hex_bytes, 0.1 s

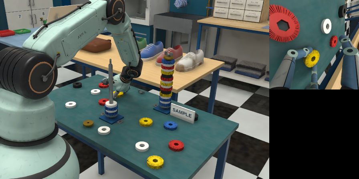R -98 590 1270, -41 75 52, 18 -49 85, 88, tips 0 -14 146, 71 41 147, -52 31 147. Base. Camera 612, 1 41 91, 100 -2 0

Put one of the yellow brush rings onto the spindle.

82982B7BC8008008007B6800800800800800800800800800800800800
